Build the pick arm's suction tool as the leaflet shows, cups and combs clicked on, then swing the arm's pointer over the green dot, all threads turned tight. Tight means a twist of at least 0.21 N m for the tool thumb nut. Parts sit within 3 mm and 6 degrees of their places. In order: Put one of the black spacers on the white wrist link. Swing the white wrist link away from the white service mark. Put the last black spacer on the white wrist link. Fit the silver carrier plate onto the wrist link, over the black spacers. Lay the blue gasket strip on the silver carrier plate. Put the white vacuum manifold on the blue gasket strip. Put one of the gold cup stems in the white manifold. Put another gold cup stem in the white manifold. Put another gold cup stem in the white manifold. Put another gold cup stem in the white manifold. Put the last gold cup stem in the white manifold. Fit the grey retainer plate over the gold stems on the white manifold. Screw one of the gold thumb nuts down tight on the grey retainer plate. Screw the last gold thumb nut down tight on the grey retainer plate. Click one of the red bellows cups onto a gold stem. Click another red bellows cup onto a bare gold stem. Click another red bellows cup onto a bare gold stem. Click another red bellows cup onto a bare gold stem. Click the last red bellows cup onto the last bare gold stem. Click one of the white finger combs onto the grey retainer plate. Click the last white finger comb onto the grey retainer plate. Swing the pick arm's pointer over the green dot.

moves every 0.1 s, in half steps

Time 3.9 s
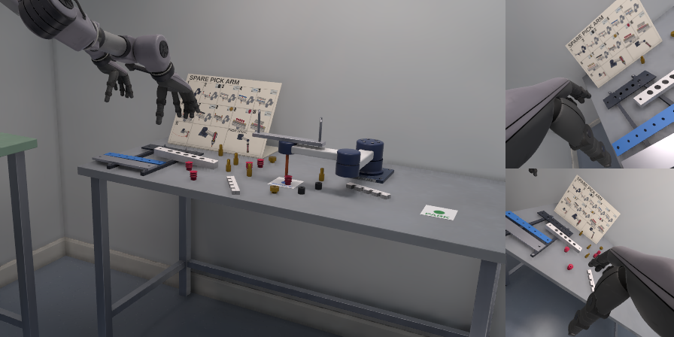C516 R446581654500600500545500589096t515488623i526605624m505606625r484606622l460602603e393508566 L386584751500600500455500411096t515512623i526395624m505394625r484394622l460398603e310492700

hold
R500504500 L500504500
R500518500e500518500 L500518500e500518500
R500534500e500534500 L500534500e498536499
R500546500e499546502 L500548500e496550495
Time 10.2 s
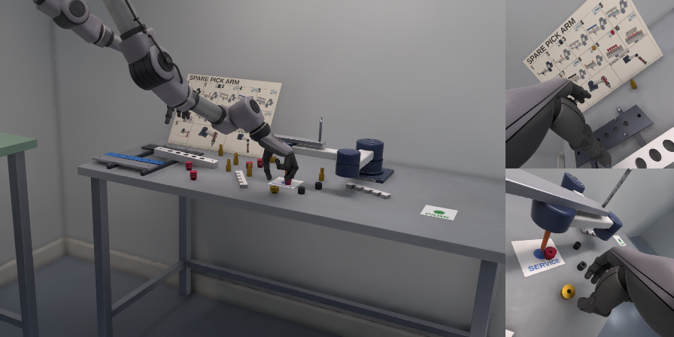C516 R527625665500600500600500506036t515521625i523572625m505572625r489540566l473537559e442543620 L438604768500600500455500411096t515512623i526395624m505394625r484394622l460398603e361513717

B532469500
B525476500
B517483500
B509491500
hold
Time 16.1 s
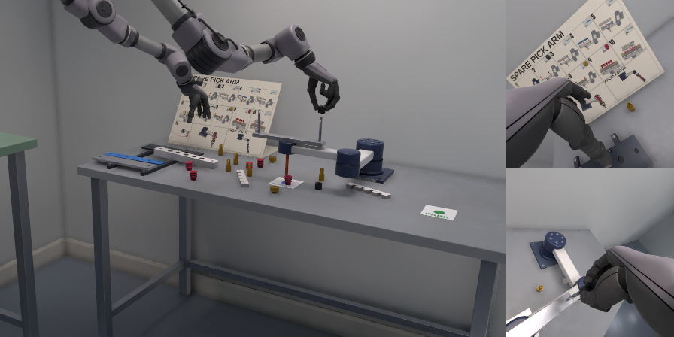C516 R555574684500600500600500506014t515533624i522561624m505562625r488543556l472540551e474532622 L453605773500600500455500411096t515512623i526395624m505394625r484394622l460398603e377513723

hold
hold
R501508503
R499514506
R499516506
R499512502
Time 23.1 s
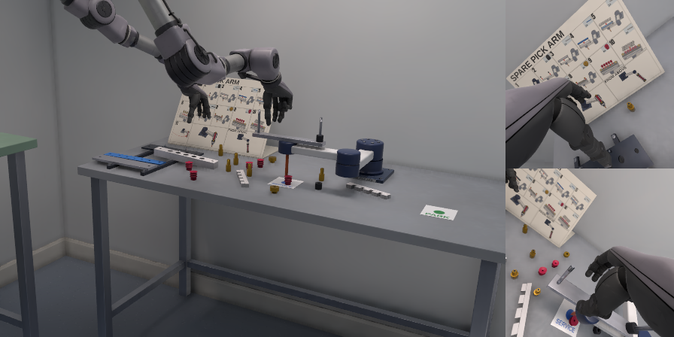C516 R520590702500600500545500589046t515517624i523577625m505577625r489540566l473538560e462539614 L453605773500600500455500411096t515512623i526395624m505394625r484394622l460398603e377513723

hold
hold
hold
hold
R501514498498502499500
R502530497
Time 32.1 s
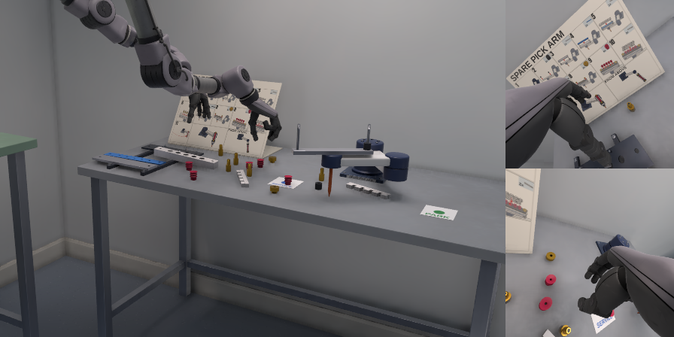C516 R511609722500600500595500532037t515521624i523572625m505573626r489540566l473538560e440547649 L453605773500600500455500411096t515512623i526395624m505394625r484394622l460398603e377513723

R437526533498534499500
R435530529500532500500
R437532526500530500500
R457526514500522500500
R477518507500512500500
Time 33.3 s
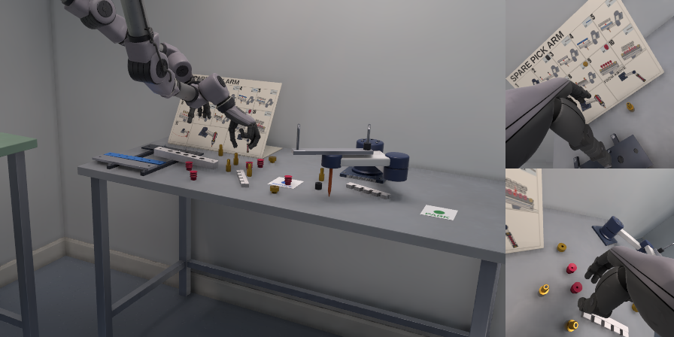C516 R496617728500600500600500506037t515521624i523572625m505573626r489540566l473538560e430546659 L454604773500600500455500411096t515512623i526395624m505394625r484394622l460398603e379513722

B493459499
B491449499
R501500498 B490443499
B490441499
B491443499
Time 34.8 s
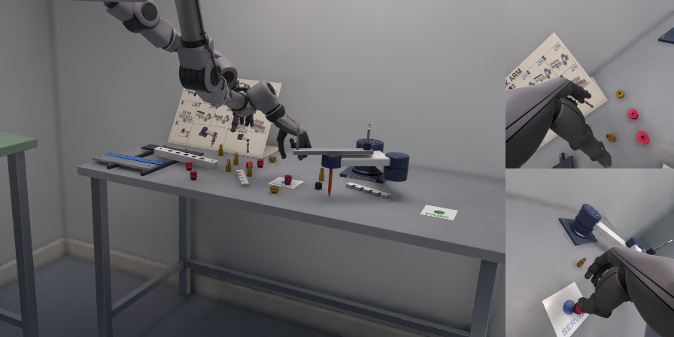C516 R536617698500600500600500505037t515521624i523572625m505573626r489540566l473538560e468546631 L494605743500600500455500411096t515512623i526395624m505394625r484394622l460398603e418513693

B499494500
B499494499
B499493499
B499492500
B498492500
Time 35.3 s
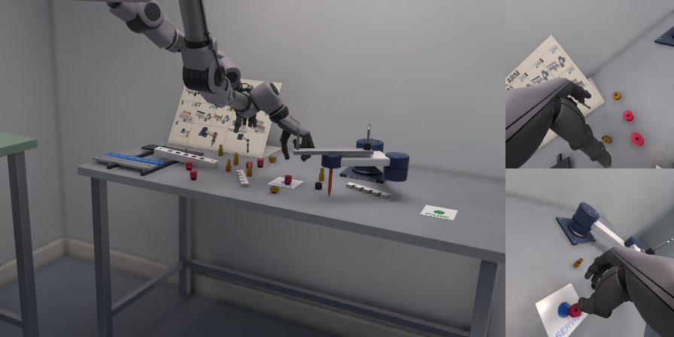C516 R539617695500600500600500505037t515521624i523572625m505573626r489540566l473538560e471546628 L497605741500600500454500411096t515512623i526395624m505394625r484394622l460398603e421513691

B498492500
B498491500
B499490500
B499490500
B498490500
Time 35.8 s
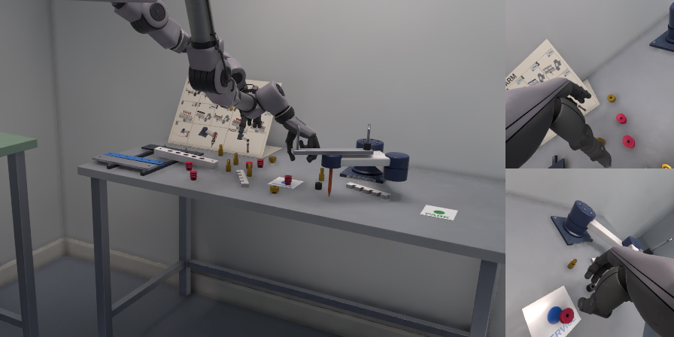C516 R543617692500600500600500505037t515521624i523572625m505573626r489540566l473538560e475546625 L501604738500600500454500411096t515512623i526395624m505394625r484394622l460398603e425513688

B498490500
B498490500
B498489500
B498489499
B498489499
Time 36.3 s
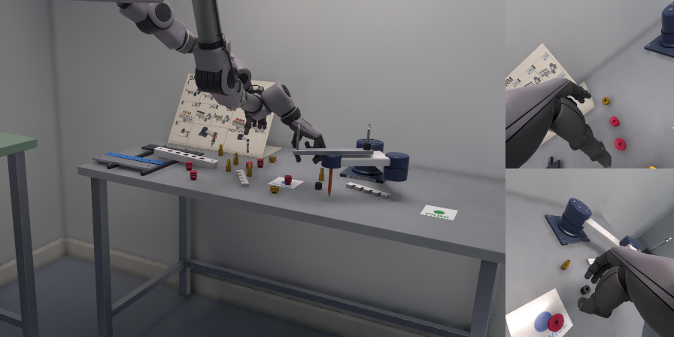C516 R548617688500600500600500505037t515521624i523572625m505573626r489540566l473538560e480546622 L506605734500600500454500411096t515512623i526395624m505394625r484394622l460398603e430513684

B499490500
B499490500
B498490500
B498490500
B498491500
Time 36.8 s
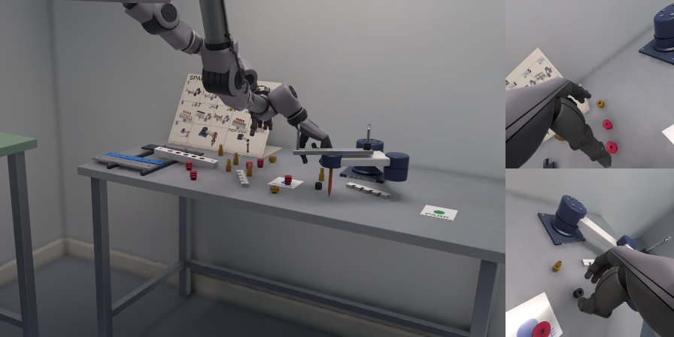C516 R552617685500600500600500505037t515521624i523572625m505573626r489540566l473538560e484546618 L511605731500600500454500411096t515512623i526395624m505394625r484394622l460398603e434513681

B499492500
B499492500
B499492500
B498492500
B499493500
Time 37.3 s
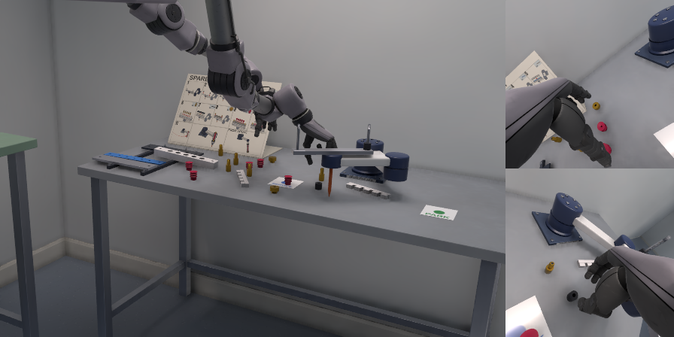C516 R556617683500600500600500505037t515521624i523572625m505573626r489540566l473538560e488546616 L514605728500600500454500411096t515512623i526395624m505394625r484394622l460398603e438513678

B499495500
B499496499
B499496499
B500496500
hold
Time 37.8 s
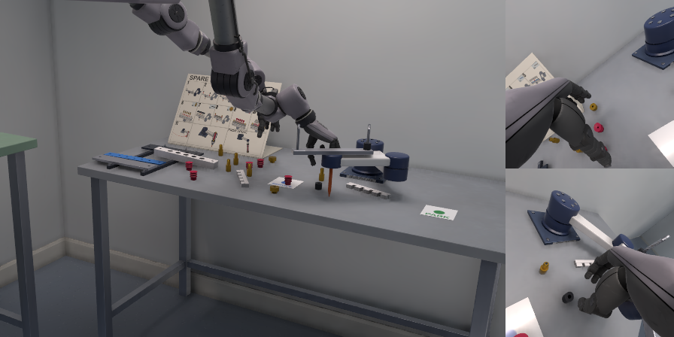C516 R558617681500600500600500505037t515521624i523572625m505573626r489540566l473538560e490546614 L517605726500600500454500411096t515512623i526395624m505394625r484394622l460398603e440513677

B500498500
hold
hold
hold
hold
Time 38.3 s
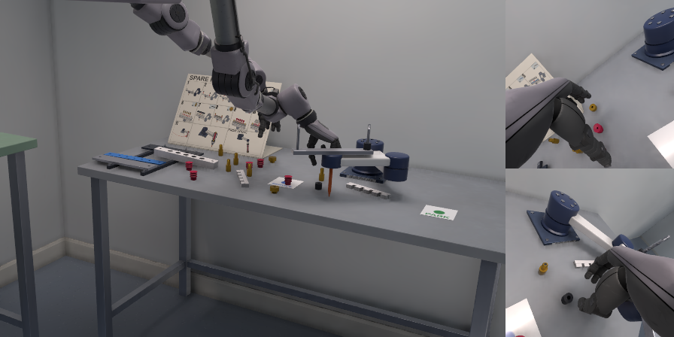C516 R559617681500600500600500505037t515521624i523572625m505573626r489540566l473538560e491546614 L517604726500600500454500411096t515512623i526395624m505394625r484394622l460398603e440513677

hold
R498490503
R494486506l500499500
R492500509500498500500
R491520511
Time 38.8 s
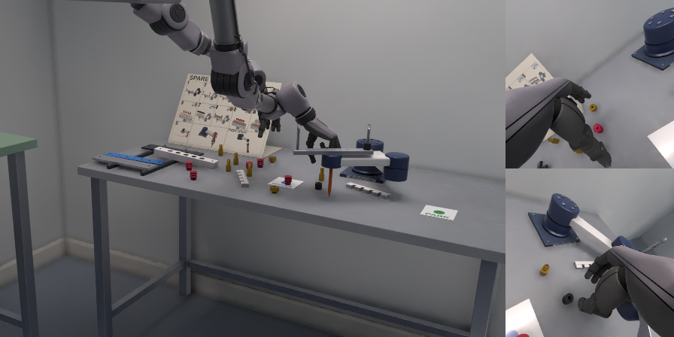C516 R558616682500600500600500505037t515521624i523572625m505573626r489540566l473537560e490546614 L517605726500600500454500411096t515512623i526395624m505394625r484394622l460398603e440513677

R494536510
R497544505
R500534500
R500516500
R500506500
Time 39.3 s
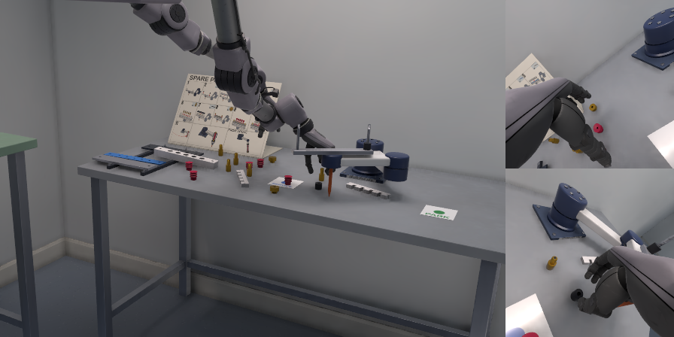C516 R557624683500600500600500506037t515521624i523572625m505573626r489540566l473537560e492544618 L517605726500600500454500411096t515512623i526395624m505394625r484394622l460398603e440513677

hold
hold
hold
R499512502
R499526502
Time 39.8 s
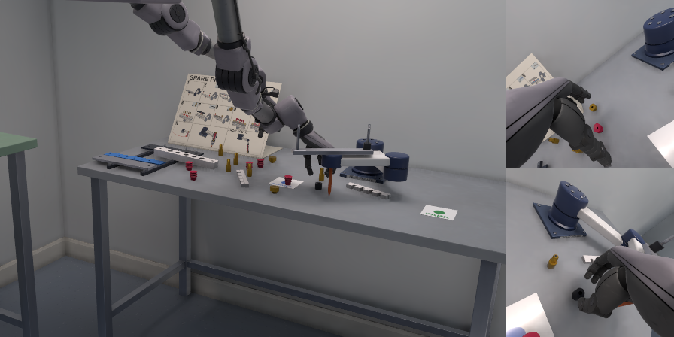C516 R557627683500600500600500506037t515521624i523572625m505573626r489540566l473537560e492544619 L517605726500600500454500411096t515512623i526395624m505394625r484394622l460398603e440513677

R499534502
R501534503503498499500
R502530501
R501522498500500500500
R500512500
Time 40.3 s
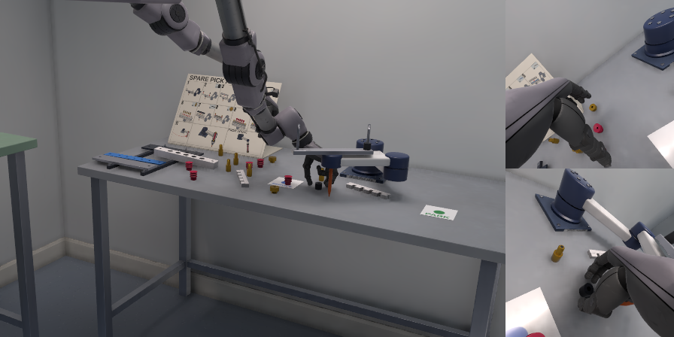C516 R557634683500600500600500506037t515521624i523572625m505573626r489540566l473537560e497540624 L517605726500600500454500411096t515512623i526395624m505394625r484394622l460398603e440513677

hold
R500502500
hold
Rt500503500i500497500m500496499
Rt500506500i499494500m500492499
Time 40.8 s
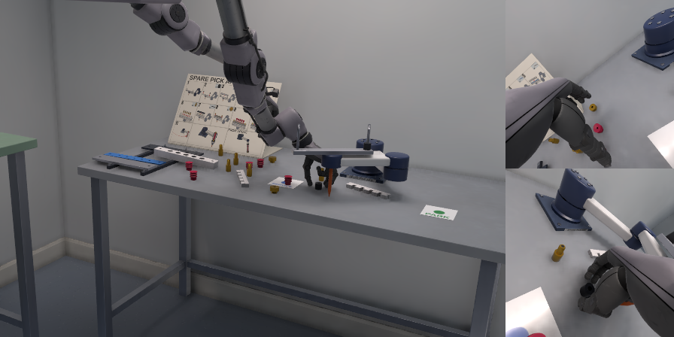C516 R557635683500600500600500506034t515523624i523571625m505571625r489540566l473537560e497540625 L517605726500600500454500411096t515512623i526395624m505394625r484394622l460398603e440513677

Rt500509500i499491500m500490500
Rt500505500i500496500m500496500
Rt501504499i500498499r500500499l500501499
Rt500499500i500499500m500499500r500499500l500501500
Rt500502500i500496500m500496500r500499500
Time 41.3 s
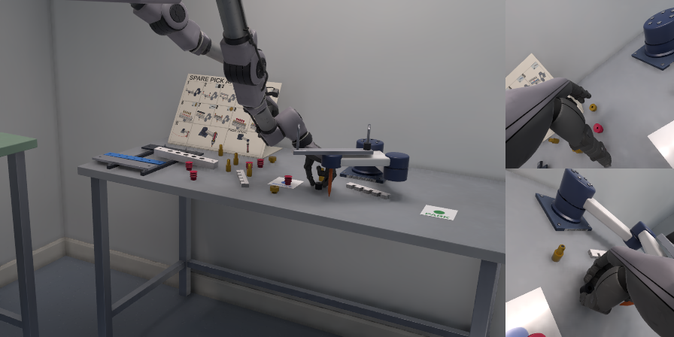C516 R557635683500600500600500506020t515529624i522564625m505564625r489540566l473538559e497540625 L517605726500600500454500411096t515512623i526395624m505394625r484394622l460398603e440513677

Rt500502501i500497501r500500501
Ri500497500
Rt500502499i500500499r500501500
Rt501507498i500498499m500497499r500500497l500500498
Rt501511496i500496498m500495497
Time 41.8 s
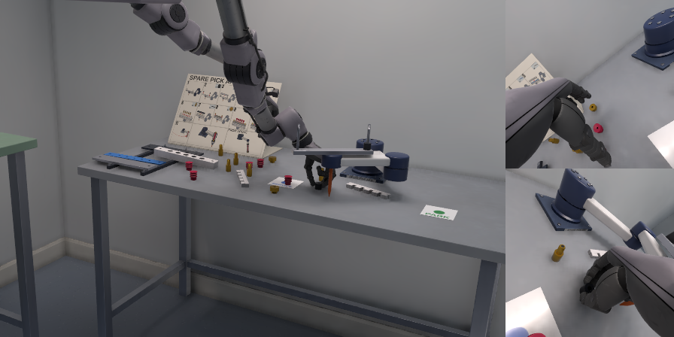C516 R557635683500600500600500506017t515530624i522561625m505562625r489540566l473538559e497540625 L517605726500600500454500411096t515512623i526395624m505394625r484394622l460398603e440513677

Rt501510497m500494497r500500497l500500497
Rt500508498i500496499m500494498r500500497
Rr500500497l500500498
Rr500500497l500500498
Rr500500497l500500498
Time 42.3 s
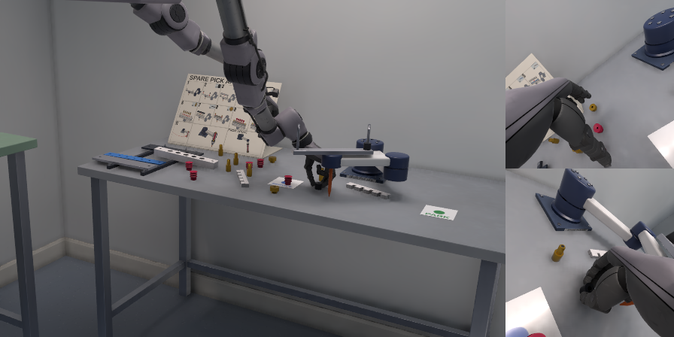C516 R557635683500600500600500506015t515531624i522560625m505562625r489540560l473538555e497540625 L517605726500600500454500411096t515512623i526395624m505394625r484394622l460398603e440513677

R500494500
R500482500r500501497l500501498
R503472499
R508462498
R526450499499504497500r500501499l500501498
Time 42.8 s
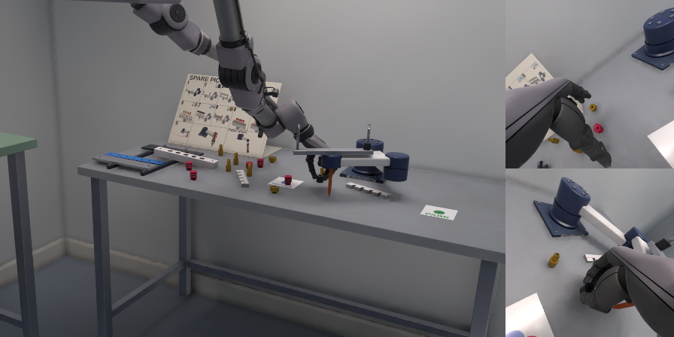C516 R558629683500600500600500506015t515531624i522560624m505562625r488541557l473539553e494543620 L517605726500600500454500411096t515512623i526395624m505394625r484394622l460398603e440513677

R551432500499506495500
R567420497500506496500
R568414495501506498500
R560410493499502502500
R550404494500498504500
